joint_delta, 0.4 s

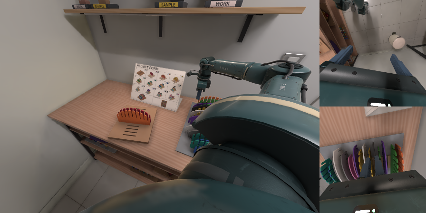R joints 73 95 -82 80 -87 82 -41, 323 -638 176, 0 0 -100, 43 -90 0, 13. L joints 168 73 -125 119 -51 115 -131, 271 330 458, 1 0 -100, 0 100 0, 110. Torso joints 468. Base. Head -45 41. Camera 89 -60 585, 54 -54 -65, -71 -71 0

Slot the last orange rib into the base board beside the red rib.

R481480511282527510329500 B500500500
